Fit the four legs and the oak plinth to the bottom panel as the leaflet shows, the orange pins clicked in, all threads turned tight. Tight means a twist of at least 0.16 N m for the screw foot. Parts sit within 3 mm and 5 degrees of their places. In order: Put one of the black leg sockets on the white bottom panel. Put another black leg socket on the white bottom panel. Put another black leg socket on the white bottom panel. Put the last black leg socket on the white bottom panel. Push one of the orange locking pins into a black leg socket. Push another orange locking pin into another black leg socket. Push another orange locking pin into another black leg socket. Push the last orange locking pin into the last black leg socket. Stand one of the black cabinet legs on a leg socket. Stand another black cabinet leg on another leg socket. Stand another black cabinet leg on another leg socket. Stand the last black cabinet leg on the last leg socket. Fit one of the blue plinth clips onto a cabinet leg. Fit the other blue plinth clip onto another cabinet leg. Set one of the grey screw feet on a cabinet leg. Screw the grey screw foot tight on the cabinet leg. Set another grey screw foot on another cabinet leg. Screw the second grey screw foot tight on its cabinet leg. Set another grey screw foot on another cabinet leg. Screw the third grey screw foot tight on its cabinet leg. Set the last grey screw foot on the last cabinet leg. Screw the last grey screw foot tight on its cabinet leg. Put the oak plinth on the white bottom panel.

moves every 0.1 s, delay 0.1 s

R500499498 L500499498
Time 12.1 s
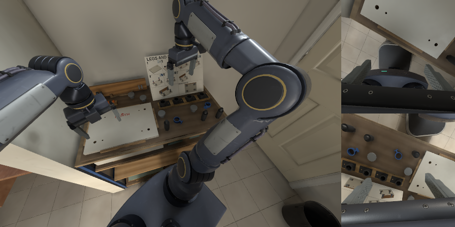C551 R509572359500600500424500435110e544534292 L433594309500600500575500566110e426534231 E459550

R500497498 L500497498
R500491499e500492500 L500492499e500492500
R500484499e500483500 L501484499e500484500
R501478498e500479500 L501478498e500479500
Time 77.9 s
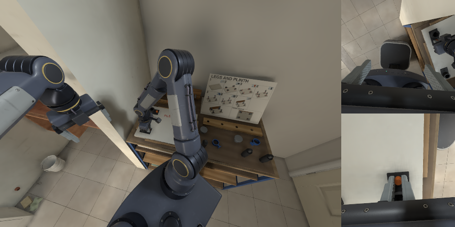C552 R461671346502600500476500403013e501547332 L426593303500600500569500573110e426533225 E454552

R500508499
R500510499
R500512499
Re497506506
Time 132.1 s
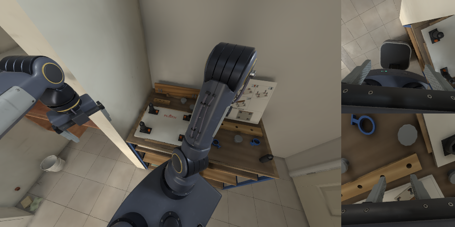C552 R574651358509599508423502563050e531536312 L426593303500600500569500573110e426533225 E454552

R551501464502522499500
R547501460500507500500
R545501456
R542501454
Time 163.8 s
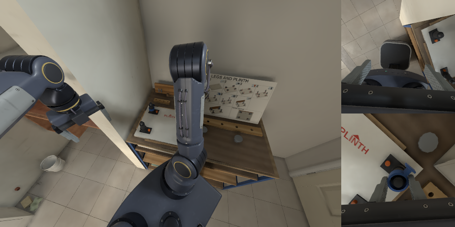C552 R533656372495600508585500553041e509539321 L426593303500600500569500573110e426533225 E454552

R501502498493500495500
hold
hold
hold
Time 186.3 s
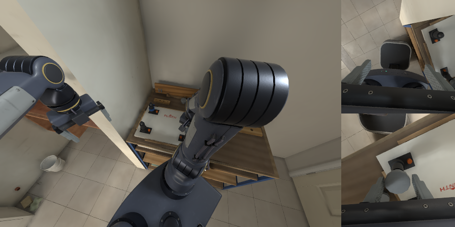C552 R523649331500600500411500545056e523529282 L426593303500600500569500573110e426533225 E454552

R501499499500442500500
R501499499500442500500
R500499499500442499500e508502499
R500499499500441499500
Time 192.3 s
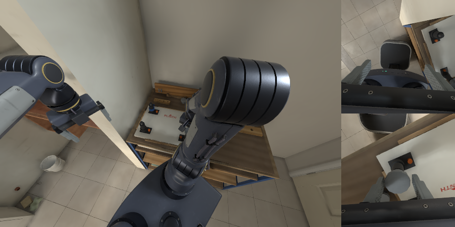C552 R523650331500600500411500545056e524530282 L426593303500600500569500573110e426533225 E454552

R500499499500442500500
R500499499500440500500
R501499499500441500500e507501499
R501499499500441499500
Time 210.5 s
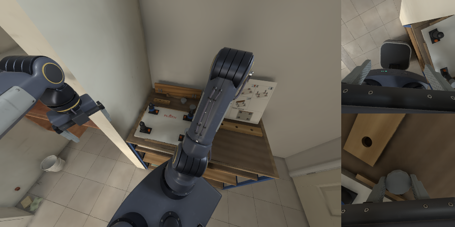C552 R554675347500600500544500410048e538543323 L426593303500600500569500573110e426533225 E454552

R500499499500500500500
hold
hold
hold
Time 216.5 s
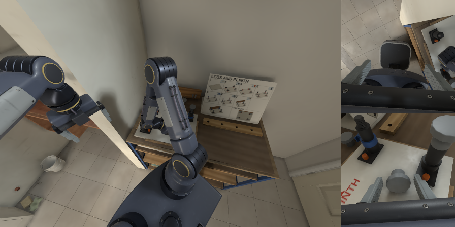C552 R509668348574564518523500403063e488555337 L426593303500600500569500573110e426533224 E454552

hold
R500500499
R500500499500500500480
hold
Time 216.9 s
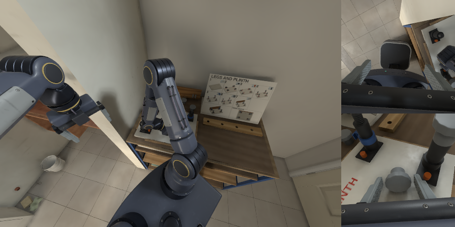C552 R510670348574564517523500403063e487557338 L426593303500600500569500573110e426533224 E454552

hold
hold
hold
hold
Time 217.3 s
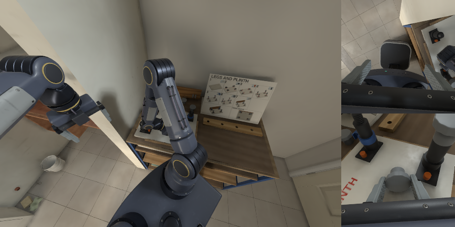C552 R509670348575564517523500403048e487557338 L426593303500600500569500573110e426533224 E454552

hold
R500499499500500500493
R500499499500500500504
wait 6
R501489499
R500478499
R497472499
R493470499499499502500
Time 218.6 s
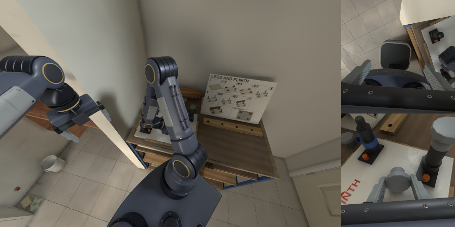C552 R509666348574565517523500403048e490553336 L426593303500600500569500573110e426533224 E454552

R484475500495495510500
R476480500490491519500
R467481500487488526500
R459481499485486529500
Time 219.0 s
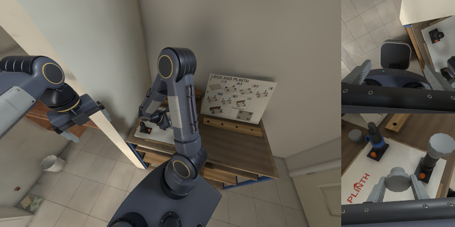C552 R503655348562576517530496405048e505543327 L426593303500600500569500573110e426533224 E454552

R455480498484485530500
R456480498485485531500
R457482498485486531500
R460485497485487529500
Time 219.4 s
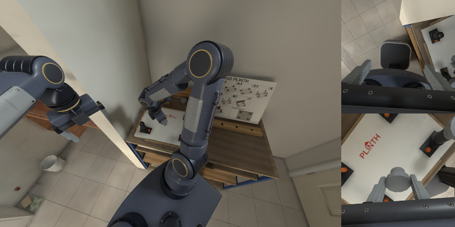C552 R484647348520598505553494415048e524537317 L426593303500600500569500573110e426533225 E454552

R460488498487489524500
R460491499490492517500
R459496499492494511500
R459499498493495509500
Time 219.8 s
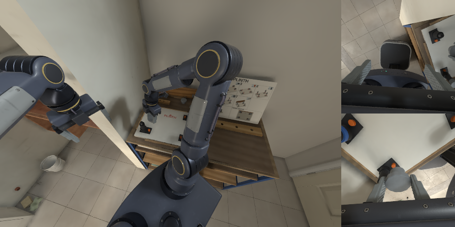C552 R466641348486598487567500426048e526538318 L426593303500600500569500573110e426533225 E454552

R466501498494496507500
R475502498495497505500
R487501498497498503500
hold
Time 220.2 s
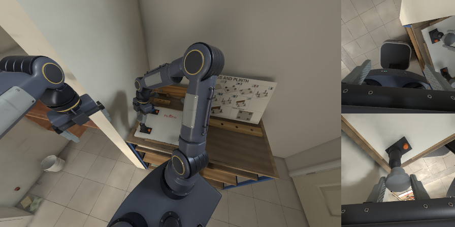C552 R451642347477594476572500431048e519542326 L426593303500600500569500573110e426533224 E454552

hold
hold
hold
hold
R501505501
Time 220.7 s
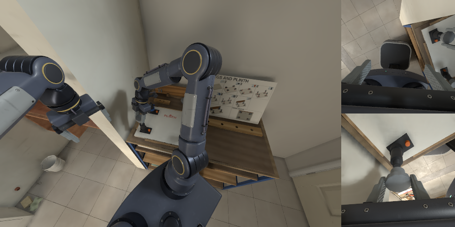C552 R450642347476594475573500431048e519542327 L426593303500600500569500573110e426533224 E454552

R501509502
R501511501
R500510500
R500509499
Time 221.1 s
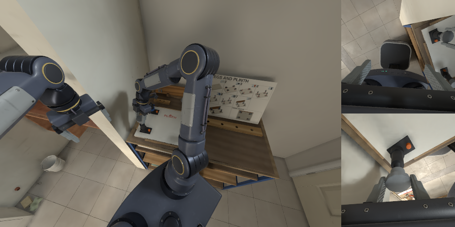C552 R451645348476594475573500431048e518543329 L426593303500600500569500573110e426533224 E454552

R500508498
R501504498
R501501499
hold
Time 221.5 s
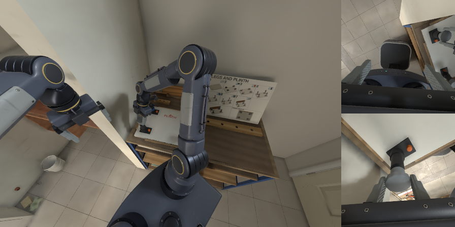C552 R451648348476594475573500431048e517544331 L426593303500600500569500573110e426533225 E454552

R500501499501500499500
hold
hold
R501501499500510500500
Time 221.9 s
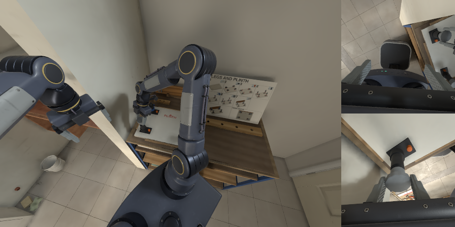C552 R450648348477594476573500431048e516544331 L426593303500600500569500573110e426533225 E454552

R500501500500519500500
R500501500500523500500
R500501500500522500510
R500501500500514500509
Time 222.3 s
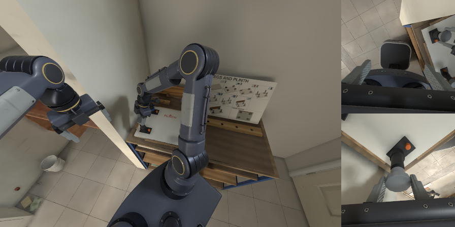C552 R450648349472594481555500417048e518542328 L426593303500600500569500573110e426533225 E454552

hold
hold
hold
R501499498
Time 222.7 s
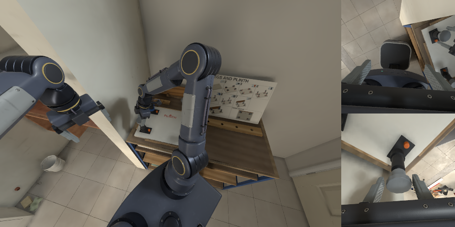C552 R450649349470594485545500411057e518542327 L426593303500600500569500573110e426533225 E454552

R501498498501497499500
R501498498503482496500
R501498498506466493500
R501499499508458492500
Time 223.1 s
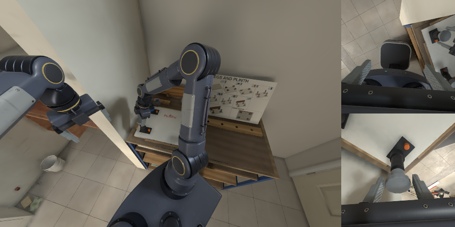C552 R450649349474595483555500416057e517542327 L426593303500600500569500573110e426533225 E454552

R502499499509456493500
R502499500510458495500
R502499500511459496500
R501499500512457498500
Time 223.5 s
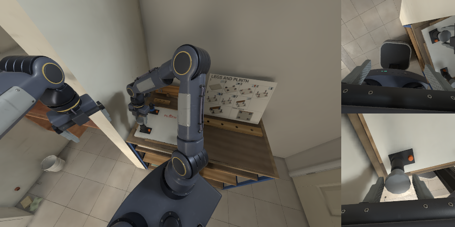C552 R451648349496599488597500474057e511544330 L426593303500600500569500573110e426533224 E454552

R500499500511461500486
R500499500507476500500
hold
hold
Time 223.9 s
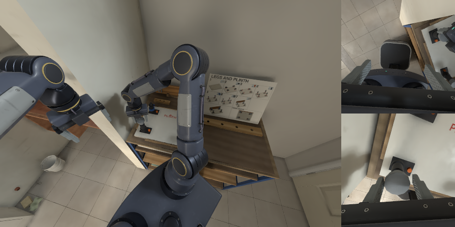C552 R451648349500600500598500519057e511543329 L426593303500600500569500573110e426533224 E454552

hold
hold
R501499499500504500493
R501500499500525500504
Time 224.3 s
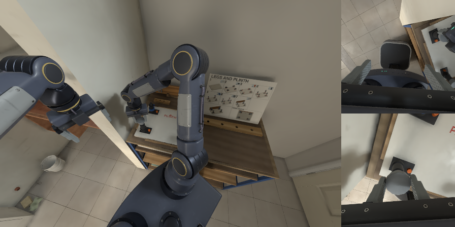C552 R451648349500600500598500519048e511543329 L426593303500600500569500573110e426533224 E454552

R501501499500547500500
R500501499500557500500
R500501499500558500500
R500501499501560500500
